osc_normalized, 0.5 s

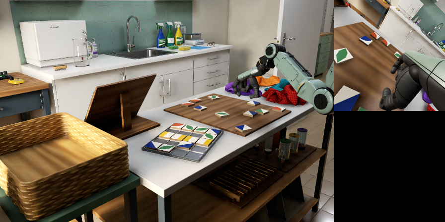R 621 -22 63, 0 1 -100, 98 22 0, 31, tips 21 22 130, 21 91 132, 8 52 89, -13 48 79. Base. Camera -402 1029 488, 82 -48 -32, -51 -86 -2

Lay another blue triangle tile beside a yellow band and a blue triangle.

[0.087, -0.430, -0.148, 0.003, -0.014, -0.103, 0.47, 0.000, 0.000, 0.000, 0.000, 0.000, 0.000, 0.000, 0.000, 0.000, 0.000, 0.000, 0.000, 0.000, 0.000, 0.000]
